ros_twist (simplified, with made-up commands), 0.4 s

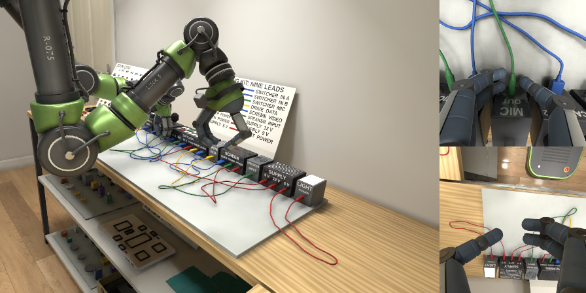R 372 -371 216, -1 1 -100, -19 98 1, 25, tips 0 -22 130, 12 20 131, -12 21 131. L 632 232 41, -1 0 -100, 3 100 0, 19, tips 0 19 145, 12 -18 146, -12 -18 146. Base. Camera -99 -831 447, 68 66 -33, 71 -70 7

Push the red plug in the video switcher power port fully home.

right_twist: {linear: {x: 0.000, y: 0.000, z: 0.000}, angular: {x: 0.00, y: 0.00, z: 0.00}}
right_gripper: {position: 0.025}
right_thumb: {thumb_x: 0.000, thumb_y: 0.000, thumb_z: 0.000}
right_index: {index_x: 0.000, index_y: 0.000, index_z: 0.000}
right_middle: {middle_x: 0.000, middle_y: 0.000, middle_z: 0.000}
left_twist: {linear: {x: -0.016, y: -0.002, z: 0.027}, angular: {x: 0.00, y: 0.00, z: 0.00}}
left_gripper: {position: 0.014}
left_thumb: {thumb_x: 0.000, thumb_y: -0.006, thumb_z: 0.000}
left_index: {index_x: 0.000, index_y: 0.007, index_z: 0.000}
left_middle: {middle_x: 0.000, middle_y: 0.004, middle_z: 0.000}
cmd_vel: {linear: {x: 0.000, y: 0.000}, angular: {z: 0.000}}
